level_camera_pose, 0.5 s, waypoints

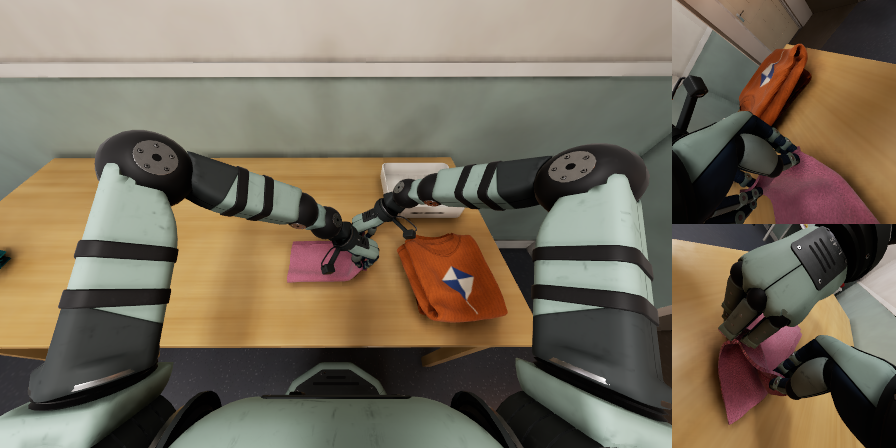R 75 555 369, 0 100 0, -100 0 -4, 0, tips 9 31 105, 14 44 106, 3 43 105, -10 38 102. L 75 551 284, 0 100 0, -100 0 -3, 0, tips 11 -30 104, 16 -42 105, 4 -43 106, -11 -39 103. Base. Head 0 52. Camera 617, 0 79 61, 100 0 0
R519639342500600500400500496000t500500500i500500500m500500500r500500500 L519638321500600500400500497000t500500500i500500500m500500500r500500500 B500500500 E500500

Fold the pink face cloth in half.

R511633342500600500400500496000t506524490i502487494m500495497 L511632320t504480492i501513494m500508496
